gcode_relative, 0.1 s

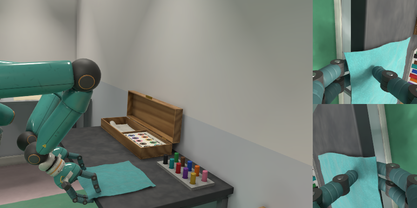R 421 -208 7, 73 -13 -67, -66 13 -74, 19, tips 0 -18 146, 12 17 147, -12 17 147. L 423 -21 6, 78 -1 -62, 62 0 78, 19, tips 0 19 145, 12 -17 147, -12 -17 147. Base. Camera 149 -1077 508, 49 85 -19, 87 -49 6

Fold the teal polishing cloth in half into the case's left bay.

T1 G91 G1 X-0.6 Y0.4 Z1.4 A0.0 B0.0 C0.0 S9.1
T1 M100 (thumb) 0.0 1.8 0.0
T1 M100 (index) 0.0 -1.8 0.0
T1 M100 (middle) 0.0 -2.0 0.1
T2 G91 G1 X-1.6 Y0.3 Z1.1 A0.0 B0.0 C0.0 S9.5
T2 M100 (thumb) 0.0 -2.2 0.0
T2 M100 (index) 0.0 2.7 0.1
T2 M100 (middle) 0.0 2.2 -0.1
